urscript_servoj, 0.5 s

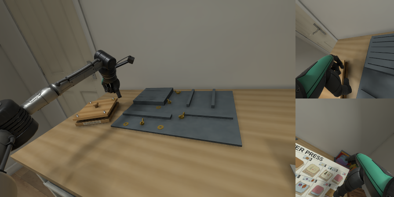R joints 136 84 -57 118 -93 91 -147, 449 -341 338, 43 0 -91, 91 0 43, 96, tips 15 -12 123, 21 106 124, 4 106 125, -13 107 122, -28 104 102. L joints 135 74 -106 77 62 -84 62, 586 592 84, 0 0 -100, -49 -87 -1, 19, tips 17 -23 106, 17 -71 107, 6 -43 74, -10 -40 66, -22 -39 59. Torso joints 112. Base. Head 39 11. Camera 218 59 330, 66 62 -42, 60 -78 -20
servoj([2.3807, 1.4640, -0.9883, 2.0575, -1.6313, 1.5941, -2.5660]) # right
rq_move(0) # right
set_thumb([0.015, -0.012, 0.123]) # right
set_index([0.021, 0.106, 0.124]) # right
set_middle([0.004, 0.106, 0.125]) # right
set_ring([-0.013, 0.107, 0.122]) # right
set_little([-0.028, 0.104, 0.102]) # right
servoj([2.3526, 1.2912, -1.8419, 1.3488, 1.0780, -1.4608, 1.0806]) # left
rq_move(204) # left
set_thumb([0.017, -0.023, 0.106]) # left
set_index([0.017, -0.071, 0.107]) # left
set_middle([0.006, -0.043, 0.074]) # left
set_ring([-0.010, -0.040, 0.066]) # left
set_little([-0.022, -0.039, 0.059]) # left
set_torso([0.112])
set_base([0.000, 0.000, 0.0000])
set_head([0.6799, 0.1927])

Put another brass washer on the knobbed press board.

servoj([2.3731, 1.4714, -0.9923, 2.0650, -1.6320, 1.5849, -2.5646]) # right
servoj([2.3118, 1.3326, -1.7863, 1.7831, 1.0723, -1.6203, 1.3400]) # left
set_thumb([0.017, -0.022, 0.106]) # left
set_middle([0.006, -0.043, 0.073]) # left
set_torso([0.114])
set_base([0.000, 0.000, 0.0001])
set_head([0.6786, 0.1931])
